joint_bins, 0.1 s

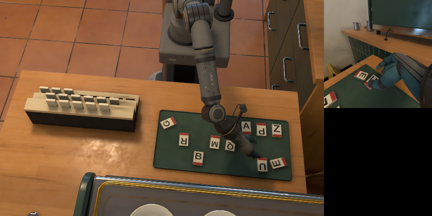R joints -10 47 6 80 -107 -37 132, 580 284 107, -24 64 -73, 94 35 0, 24, tips 13 14 105, 13 64 106, 6 36 62. Torso joints 520. Base. Camera 1171 23 1334, -51 -6 -86, -10 99 -1

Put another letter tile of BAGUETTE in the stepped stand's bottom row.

121 139 126 116 126 132 132 76 128 128 128 128 128 128 128 128 128 128 128 128 128
